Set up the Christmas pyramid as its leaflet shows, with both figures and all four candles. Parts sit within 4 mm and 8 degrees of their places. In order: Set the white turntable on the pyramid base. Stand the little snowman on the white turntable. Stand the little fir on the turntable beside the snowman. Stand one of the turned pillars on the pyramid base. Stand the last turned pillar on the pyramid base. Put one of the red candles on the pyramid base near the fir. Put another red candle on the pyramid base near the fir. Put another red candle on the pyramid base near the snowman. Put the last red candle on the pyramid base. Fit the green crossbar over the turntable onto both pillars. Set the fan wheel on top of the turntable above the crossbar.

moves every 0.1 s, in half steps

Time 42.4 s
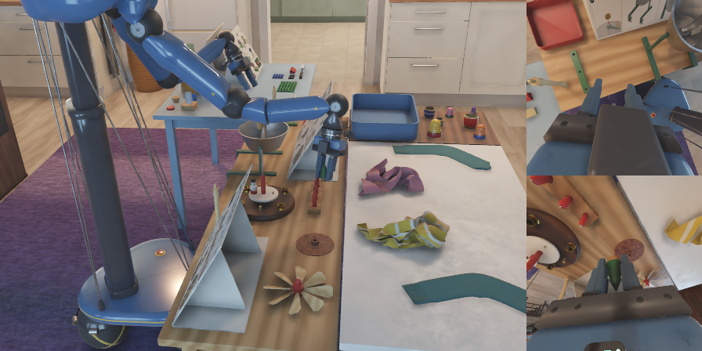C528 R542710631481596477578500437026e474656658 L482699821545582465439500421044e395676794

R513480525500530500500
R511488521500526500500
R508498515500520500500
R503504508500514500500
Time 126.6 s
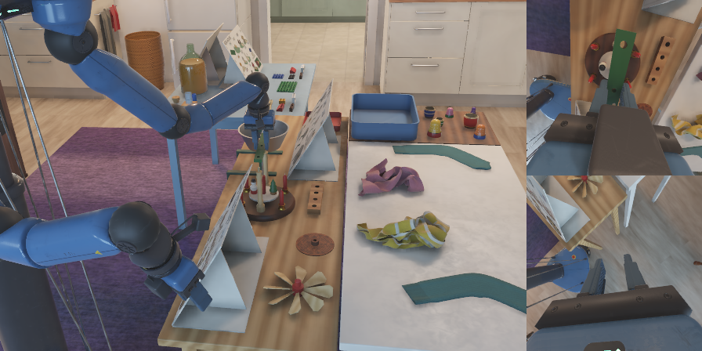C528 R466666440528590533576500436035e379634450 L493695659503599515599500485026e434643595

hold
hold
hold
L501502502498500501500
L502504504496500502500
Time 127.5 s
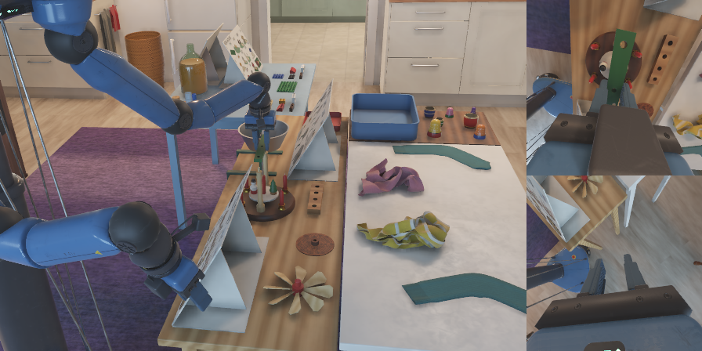C528 R466666440528590533576500436035e379634450 L493697660501599512599501484026e436641598

L500510500
L500510500
L500510500
L500510500
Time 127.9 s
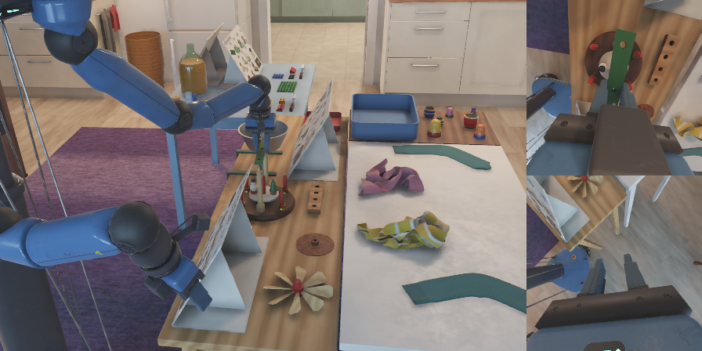C528 R466666440528590533576500436035e379634450 L494699660501599512599501485026e436641598

L499510498
L499510498
L499510498
L499510498
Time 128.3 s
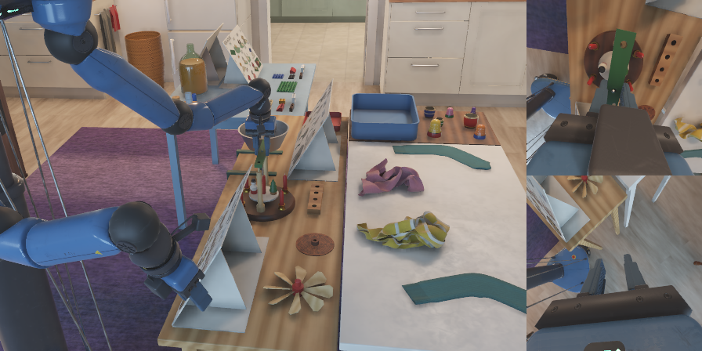C528 R466666440528590533576500436035e379634450 L493702660501599512599501485026e436641597

L499510498
L499510498
L499510498
L500510500
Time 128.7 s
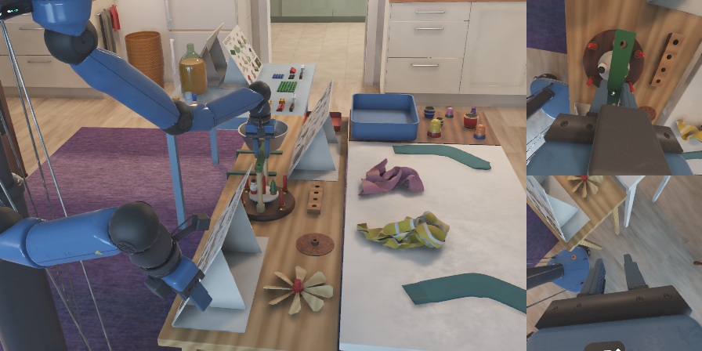C528 R466666440528590533576500436035e379634450 L493704660501599512599501485026e436641597

L500510500
L500510500
L500500500500500500500
L500496500
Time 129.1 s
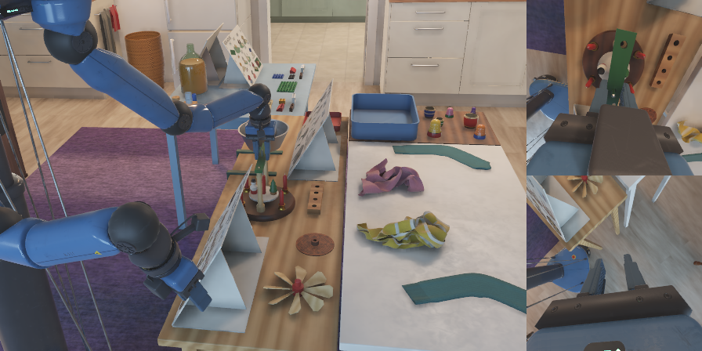C528 R466666439528590533576500436035e379634450 L493705660501599513599501484026e436641597

hold
hold
hold
hold
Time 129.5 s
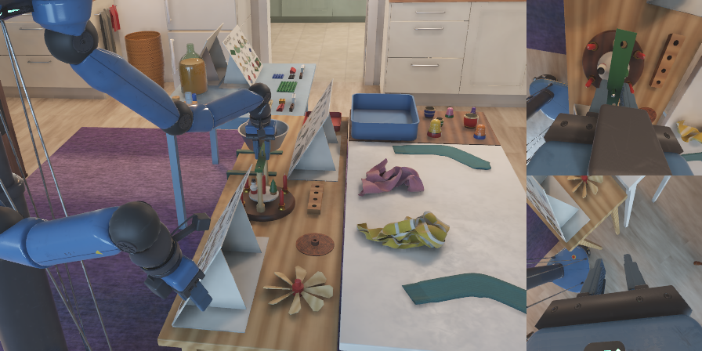C528 R466666440528590533576500436035e379634450 L494705660501599512599501485026e436641597

L499474498497498499500
L499450498
L500448500
L497460499
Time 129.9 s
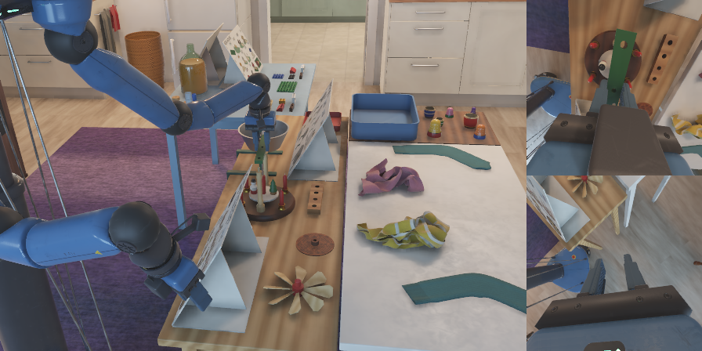C528 R466666440528590533576500436035e379634450 L493696660501599511599500485026e436641597

L500476500
L500492500
L500498500
hold
hold
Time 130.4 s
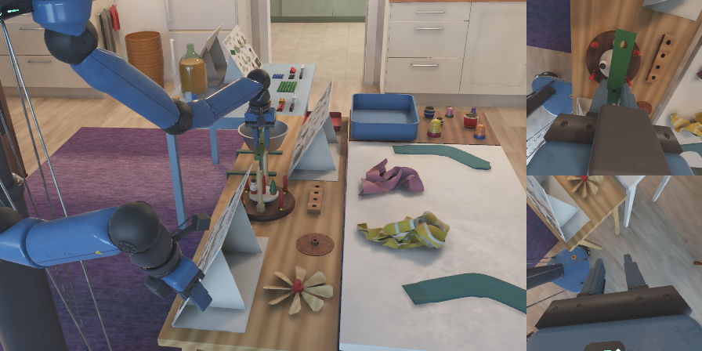C528 R466666440528590533576500436035e379634450 L493694660501599511599501485026e436641597

L498504501497500499500
L499508503496500500500
L500508504494500501500
L499510503
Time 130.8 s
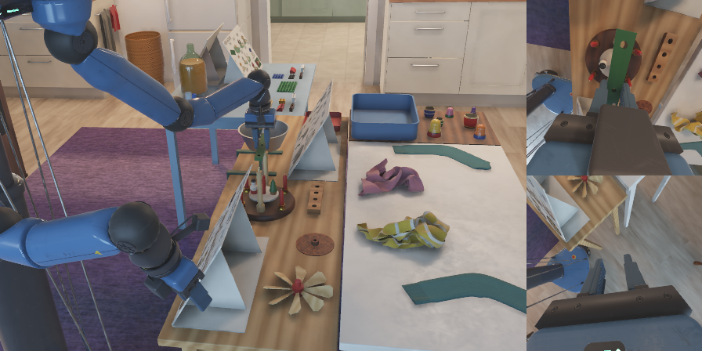C528 R466666440528590533576500436035e379634450 L493696660501600508599500485026e436639599

L498512501
L498510501
L500510500
L500510500
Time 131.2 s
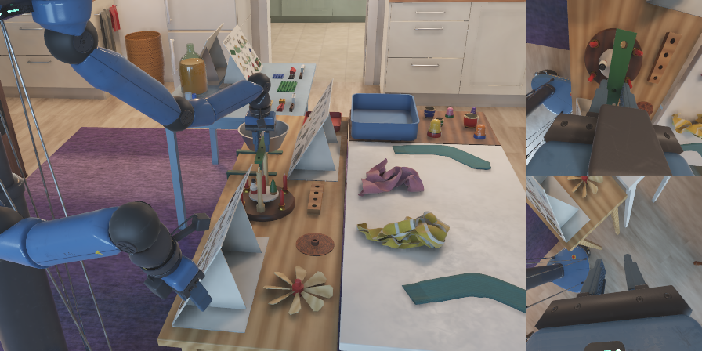C528 R466666440528590533576500436035e379634450 L493699660501600508599500485026e436639599

L499510498
L499510498
L499510498
L499510498
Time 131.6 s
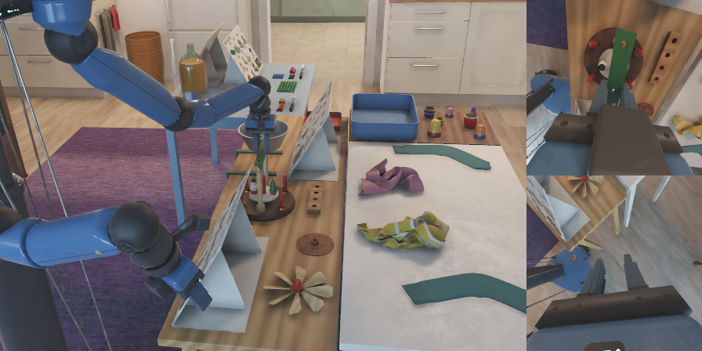C528 R466666440528590533576500436035e379634450 L493701660501600508599500485026e436639599

L499510498
L499510498
L499510498
L499510498
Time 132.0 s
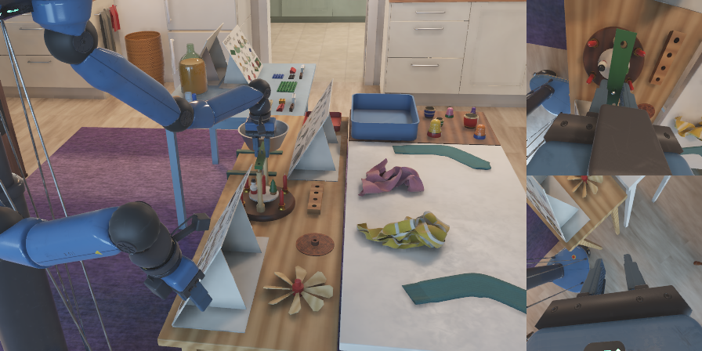C528 R466666440528590533576500436035e379634450 L493704660501600508599500485026e436640599

L500510500
L500510500
L498510501
L498512501
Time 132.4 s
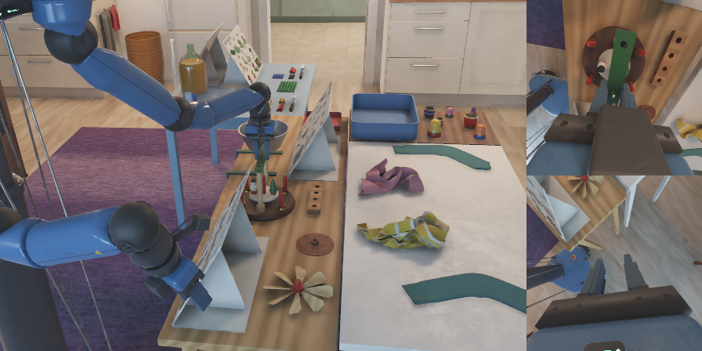C528 R466666440528590533576500436035e379634450 L493706660501600508599500485026e436639599

L500510500
L500508500
hold
L500502500
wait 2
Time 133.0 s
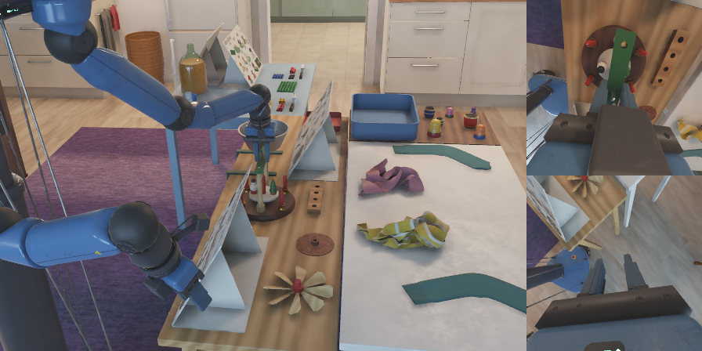C528 R466666440528590533576500436035e379634450 L493708660501600507599500485026e437639599

L500502500502500499517
hold
hold
hold
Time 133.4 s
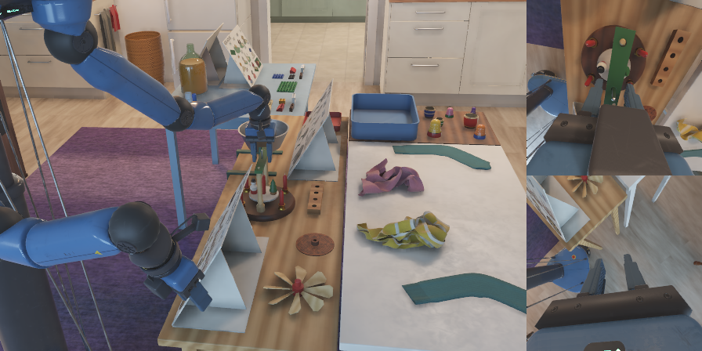C528 R466666440528590533576500436035e379634450 L493708660501600507599500485043e436639599

hold
hold
L500496500
L501478493
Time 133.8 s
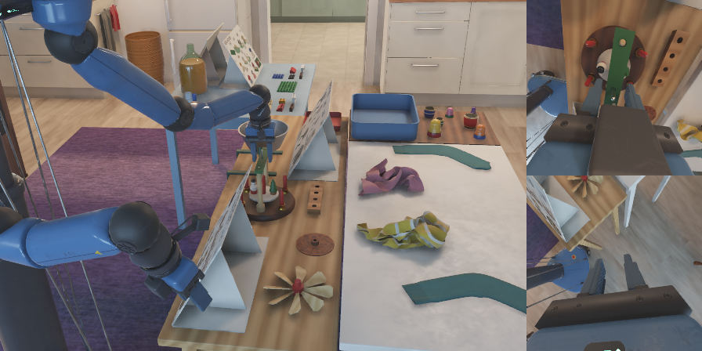C528 R466666440528590533576500436035e379634450 L493707659501600508599500485043e436639599

L504460478
L513466443
L525480410
L530494394503500501500
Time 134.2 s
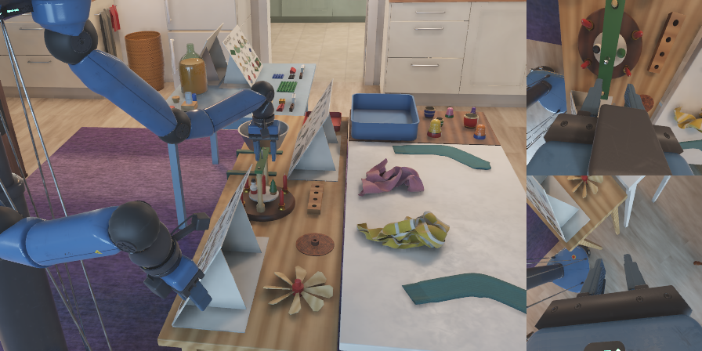C528 R466666440528590533576500436035e379634450 L497701645501600508599500485043e435645591

L531504391
L530518394
L528528399500502500500
L527536400502502499500
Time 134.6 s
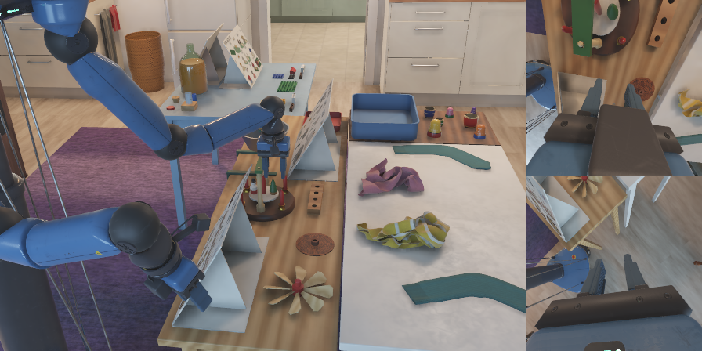C528 R466666440528590533576500436035e379634450 L504705622501599510599500485043e434651579

L521540398
L517540399503500501500
L515542400
L513544400501502502500
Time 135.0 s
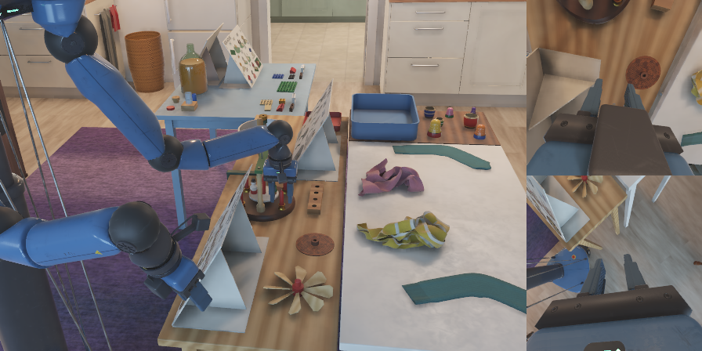C528 R466666440528590533576500436035e379634450 L508715600500599512599501485043e432654569

L513544400501502502500
L511544400501500502500
L510542400503500501500
L510538398503502501500
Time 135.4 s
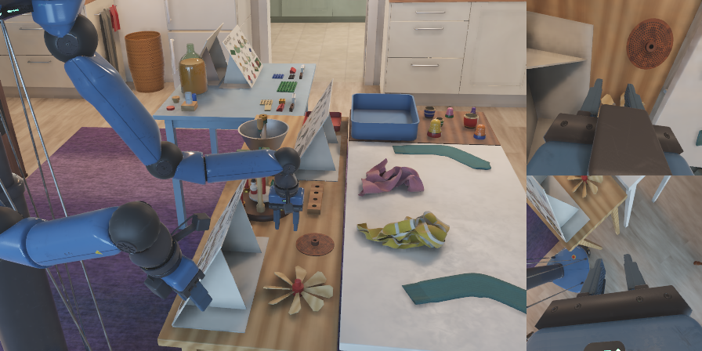C528 R466666440528590533576500436035e379634450 L511724578499599514599503484043e432655560

L510534398501502502500
L513532396501500502500
L514532398
L515528404500500496500
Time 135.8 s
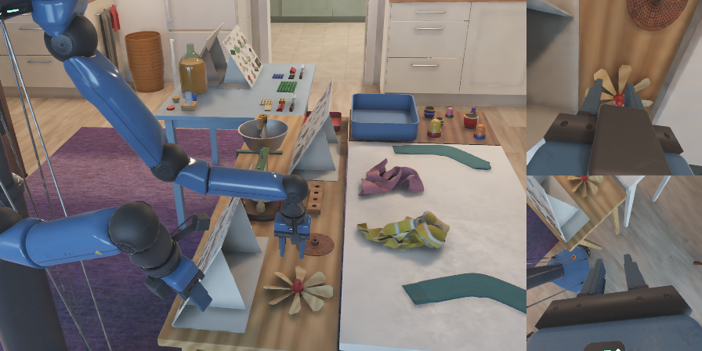C528 R466666440528590533576500436035e379634450 L514732555498599516599505484043e437653552

L516524415499502494500
L513516434499502494500
L510510454499500494500
L505506475
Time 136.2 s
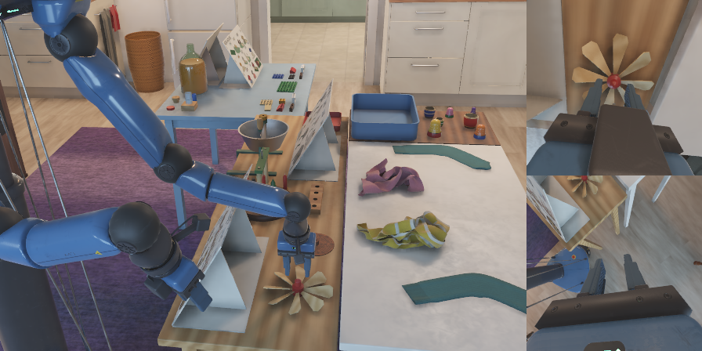C528 R466666440528590533576500436035e379634450 L516735542503599516599500483043e441650546

hold
hold
hold
hold
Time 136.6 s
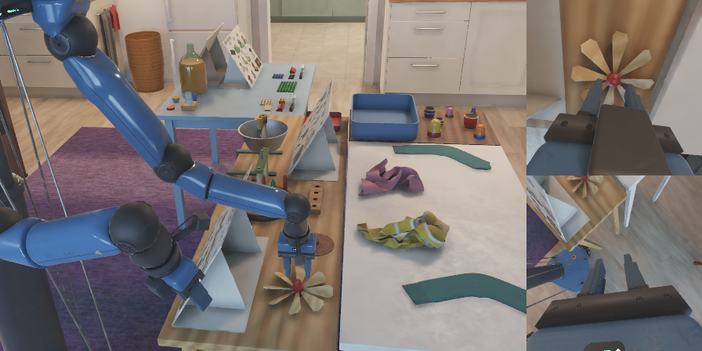C528 R466666440528590533576500436035e379634450 L516735542503599516599500483043e441650546

L500522500
L500542500498502501500
L500540500
L500528500
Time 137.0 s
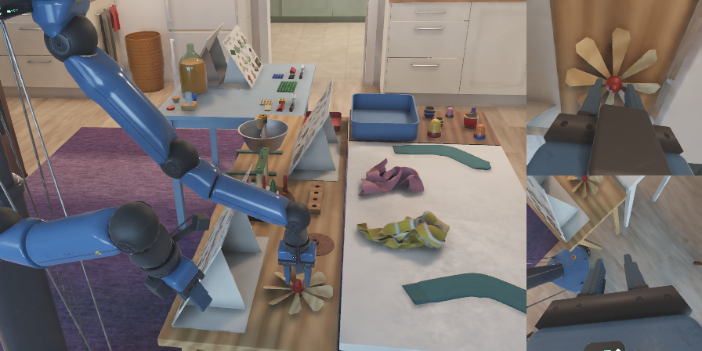C528 R466666440528590533576500436035e379634450 L516743542502599515598500482043e445647545

L500514500
hold
L498498501
hold
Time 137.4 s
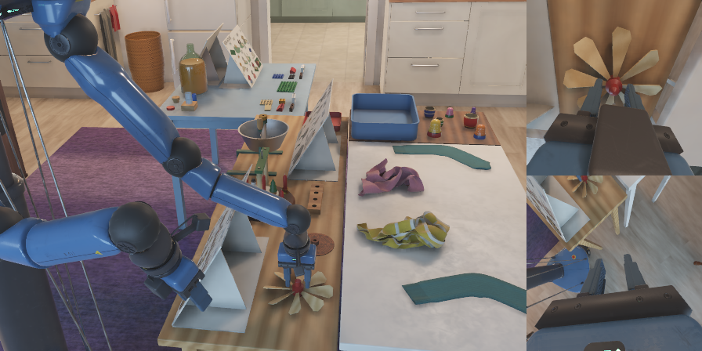C528 R466666440528590533576500436035e379634450 L516744542502599515598500482043e447646545

hold
L500500500500500500468
hold
hold
hold
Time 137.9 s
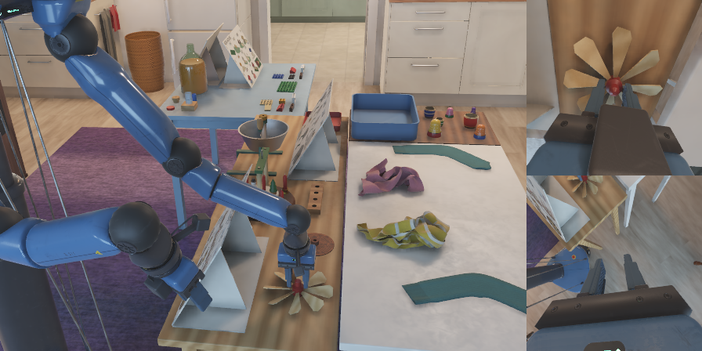C528 R466666440528590533576500436035e379634450 L516744542502599515598500482027e446646545

hold
hold
L501496502
L502480504500500500493
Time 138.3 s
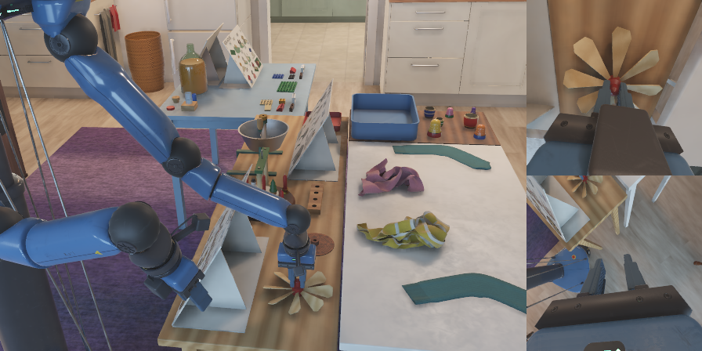C528 R466666440528590533576500436035e379634450 L516744542502599515598500482017e446646545

L501460511
L497442533
L494430557500498500500
L489436578
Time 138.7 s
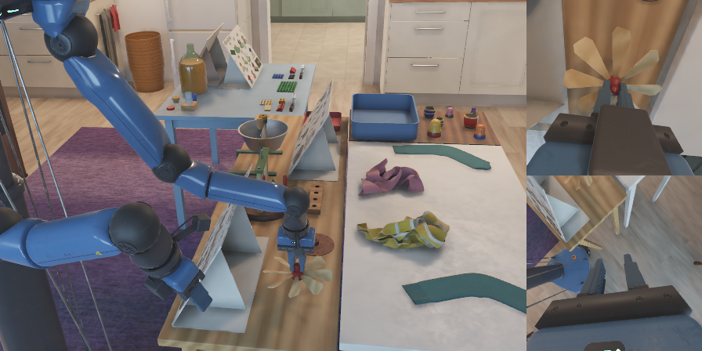C528 R466666440528590534576500436035e379634450 L516732549503599515599500483017e438652549

L484448590
L484456594
L489458596
L495460598
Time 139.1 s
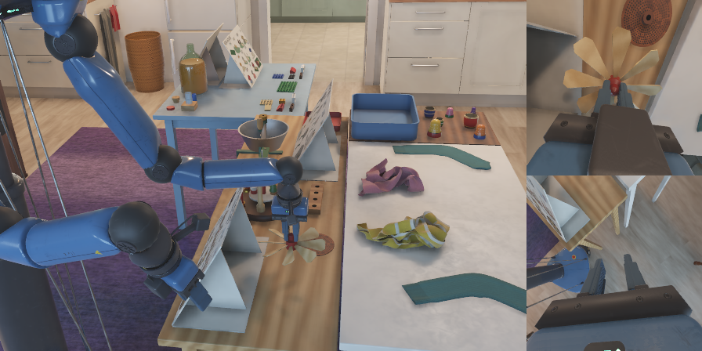C528 R466666440528590533576500436035e379634450 L513722569503599514599500483017e432656556

L501458597
L505456595
L506458594
L505458595
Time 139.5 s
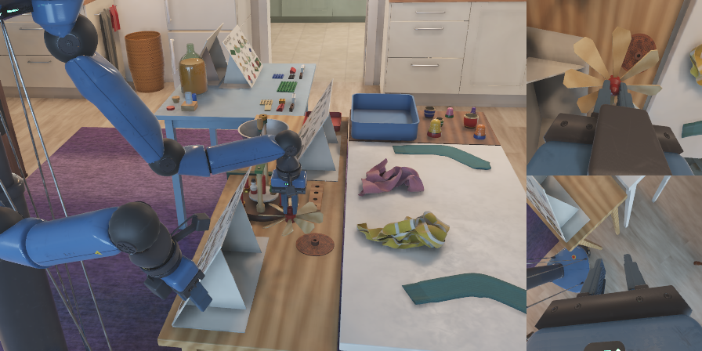C528 R466666440528590533576500436035e379634450 L514713590503599514599500483017e434654564

L503458596
L498458596
L495454593
L488448590
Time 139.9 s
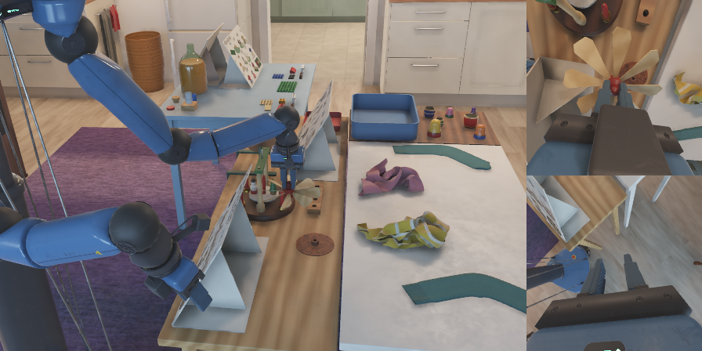C528 R466666440528590533576500436035e379634450 L514703611502599514599500483017e438650573

L484444585
L476444583
L468446580
L460452582500498500500
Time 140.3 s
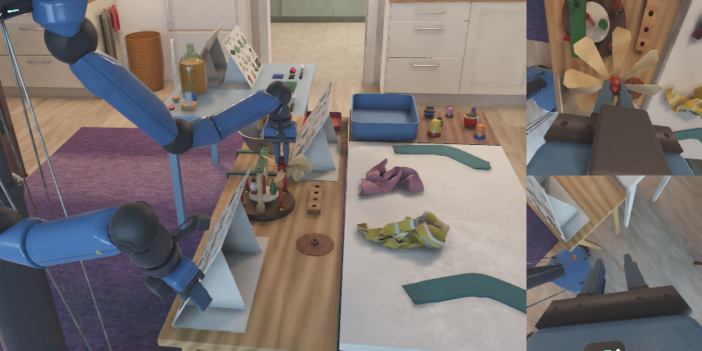C528 R466666440528590533576500436035e379634450 L508691629503599515599500483017e439647581

L454460585
L451474587
L453488588
L460500580
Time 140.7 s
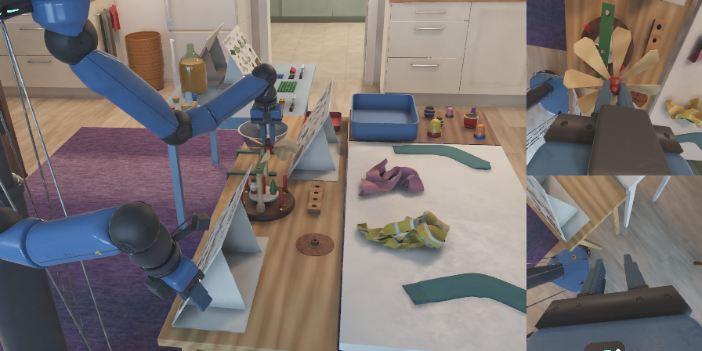C528 R466666440528590533576500436035e379634450 L498685648503599514599500484017e436645590

L471504569
L481510550
L490514532
L497508515
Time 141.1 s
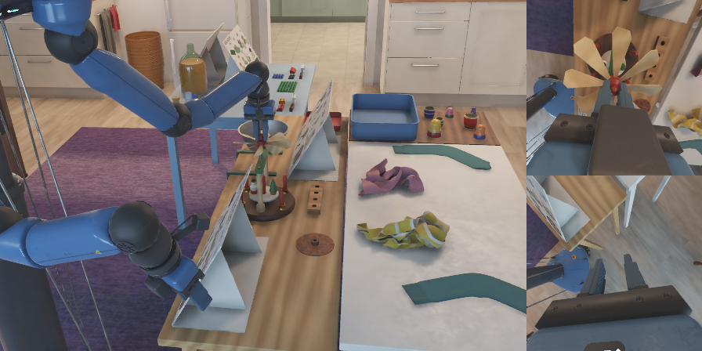C528 R466666440528590533576500436035e379634450 L493688660502599514599500484017e435642596

hold
hold
L499500498
L498504501
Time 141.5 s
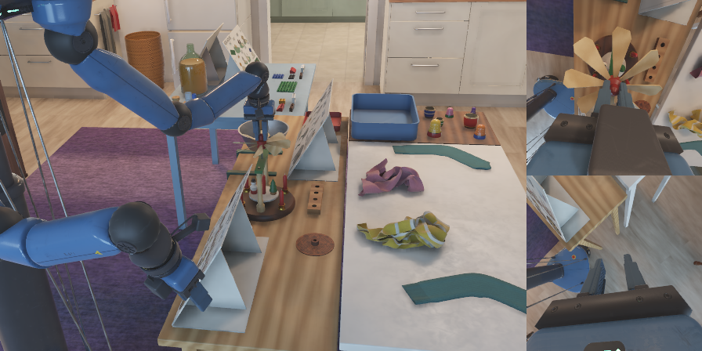C528 R466666440528590533576500436035e379634450 L493688660502599515599500484017e435642597

L498508501501500502500
L500510500
L501510497
L499510498
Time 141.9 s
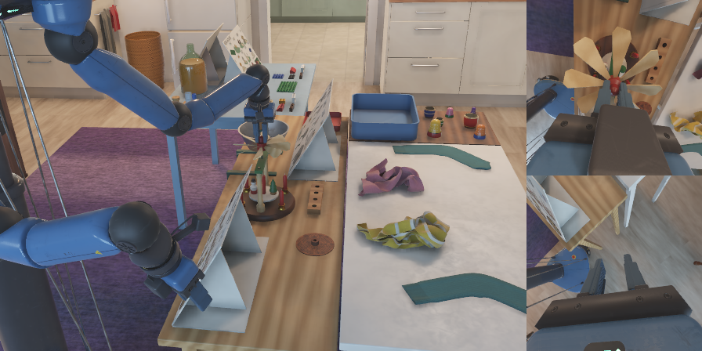C528 R466666440528590533576500436035e379634450 L493690660502599515599501484017e435642596

L500512500
L498510501
L498510501
L500510500
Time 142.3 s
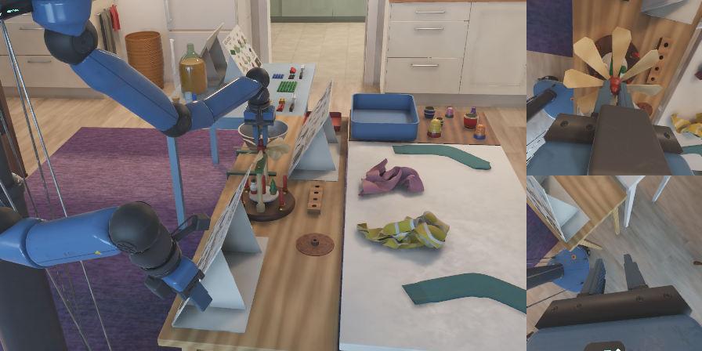C528 R466666440528590533576500436035e379634450 L493693660502599515599501484017e435642596

L500510500
L500510500
L500510500
L500508500
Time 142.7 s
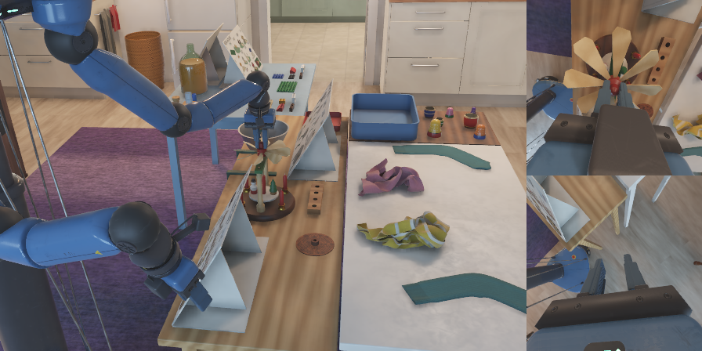C528 R466666440528590533576500436035e379634450 L493695660501599515599501484017e435642596

hold
hold
L499500498502500499515
hold
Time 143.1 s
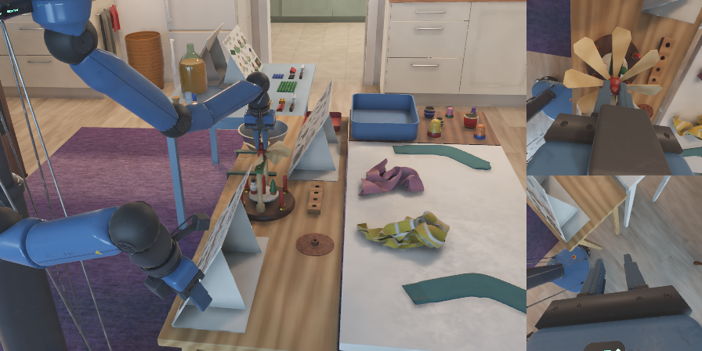C528 R466666440528590533576500436035e379634450 L493696660502599516599501484017e435643596

hold
hold
L499498503
L498480501
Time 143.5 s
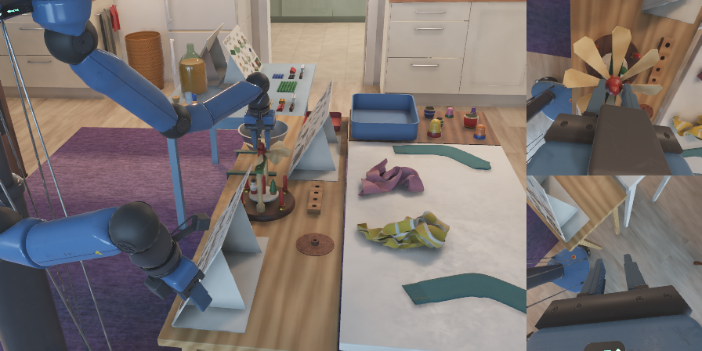C528 R466666440528590533576500436035e379634450 L493696660502599516599501484032e435643596

L499458498500504500500
L501456486500516500500
L505468470498528501500
L505484459498536501500
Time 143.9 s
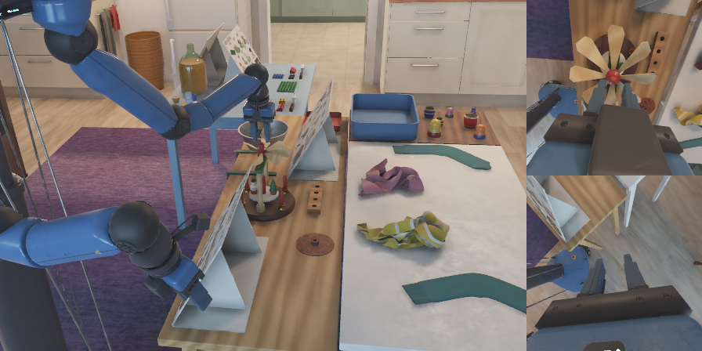C528 R466666440528590533576500436035e379634450 L494688657504599515596501473032e434644594

L505494454500538500500
L506498452500538500500
L506500452500536500500
L504502452500536500500
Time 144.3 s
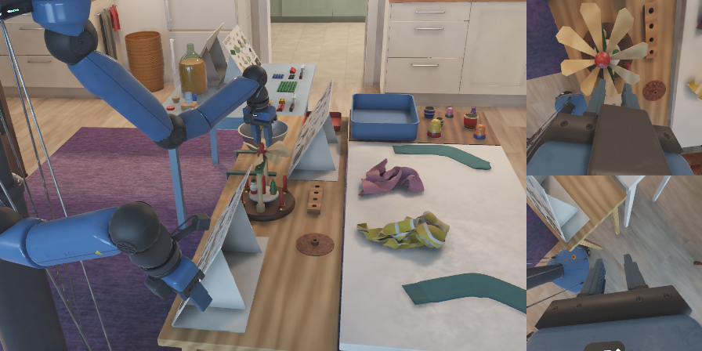C528 R466666440528590533576500436035e379634450 L495687647508599514585501447032e431649588

L506502452500538500500
L506502452498538501500
L504502452498536501500
L504504452500536500500
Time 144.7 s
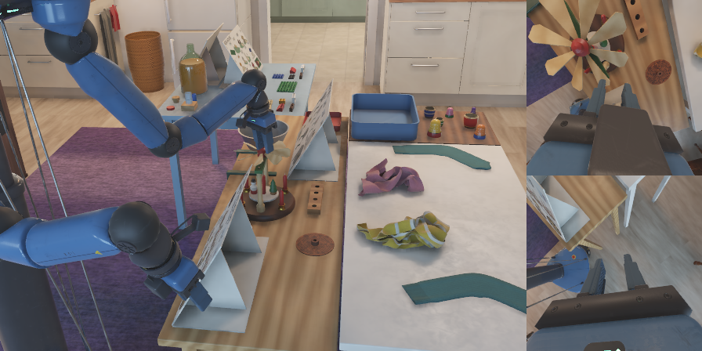C528 R466666440528590533576500436035e379634450 L496687636511599511566501425032e429652583

L507502453500538500500
L506502452500538500500
L504502452500536500500
L503502451500536500500
